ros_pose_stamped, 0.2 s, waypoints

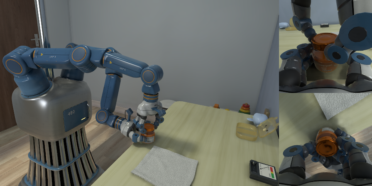R 658 -69 69, -1 0 -100, -56 -83 0, 37, tips 0 -30 114, 15 32 117, -22 28 115. L 649 -70 29, 100 0 -10, 0 -100 0, 51, tips 0 39 116, 15 -33 116, -15 -35 116. Camera 942 -720 453, -43 84 -32, 88 47 3
right_pose: {position: {x: 0.6579, y: -0.0689, z: 0.0689}, orientation: {x: 0.957, y: -0.290, z: -0.002, w: 0.002}}
right_gripper: {position: 0.0369}
right_thumb: {thumb_x: 0.0000, thumb_y: -0.0299, thumb_z: 0.1141}
right_index: {index_x: 0.0147, index_y: 0.0316, index_z: 0.1165}
right_middle: {middle_x: -0.0220, middle_y: 0.0276, middle_z: 0.1153}
left_pose: {position: {x: 0.6486, y: -0.0699, z: 0.0291}, orientation: {x: 0.741, y: -0.001, z: 0.672, w: 0.001}}
left_gripper: {position: 0.0513}
left_thumb: {thumb_x: 0.0000, thumb_y: 0.0395, thumb_z: 0.1160}
left_index: {index_x: 0.0154, index_y: -0.0335, index_z: 0.1161}
left_middle: {middle_x: -0.0152, middle_y: -0.0354, middle_z: 0.1158}

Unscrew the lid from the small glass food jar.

right_pose: {position: {x: 0.6608, y: -0.0714, z: 0.0605}, orientation: {x: 0.965, y: -0.263, z: -0.002, w: 0.002}}
right_gripper: {position: 0.0222}
right_thumb: {thumb_x: -0.0010, thumb_y: -0.0111, thumb_z: 0.1051}
right_index: {index_x: 0.0097, index_y: 0.0116, index_z: 0.1085}
right_middle: {middle_x: 0.0030, middle_y: 0.0155, middle_z: 0.1082}
left_pose: {position: {x: 0.6483, y: -0.0713, z: 0.0235}, orientation: {x: 0.744, y: -0.009, z: 0.668, w: 0.009}}
left_gripper: {position: 0.0366}
left_thumb: {thumb_x: 0.0000, thumb_y: 0.0149, thumb_z: 0.1057}
left_index: {index_x: 0.0127, index_y: -0.0178, index_z: 0.1112}
left_middle: {middle_x: -0.0151, middle_y: -0.0177, middle_z: 0.1110}
